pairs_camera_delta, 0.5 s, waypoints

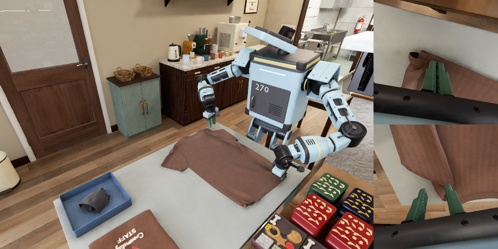R 182 -4 1486, 15 78 61, -74 50 -46, 33. L 514 281 1116, 28 67 69, -70 63 -33, 3. Base. Camera 1649, 0 -86 -51

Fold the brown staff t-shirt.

R: position x=+73 y=-15 z=+10 rotation rx=-2.4 ry=-1.6 rz=+2.7 grip=+3 | L: position x=+0 y=+0 z=+0 rotation rx=-0.3 ry=-0.2 rz=+0.5 grip=+2 | base forward=-1 left=+0 turn_left=+0.0
